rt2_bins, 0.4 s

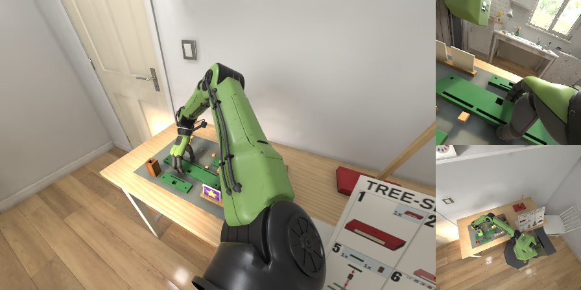R 430 -393 26, -23 3 -97, 4 100 2, 57, tips 15 10 124, 24 82 126, 7 83 126, -10 40 66. Base. Head -60 39. Camera 92 -75 501, 39 -68 -63, -87 -50 0

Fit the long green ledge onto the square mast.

0 128 128 128 128 128 128 150 129 144 124 127 119 126 128 119 126 128 128 124 128 128 128 128 128
